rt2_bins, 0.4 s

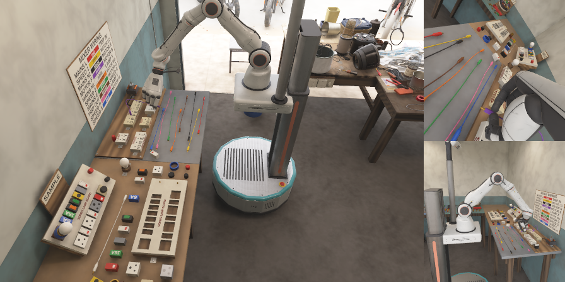R 650 123 76, 24 1 -97, -1 100 0, 0, tips 24 53 155, 27 77 157, 9 64 90, -14 60 81, -31 59 73. Base. Camera 201 1439 1132, 6 -70 -71, -100 -8 0

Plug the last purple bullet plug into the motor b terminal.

0 141 91 157 131 66 192 255 128 129 128 128 127 128 128 128 127 128 128 128 128 128 128 128 128 128
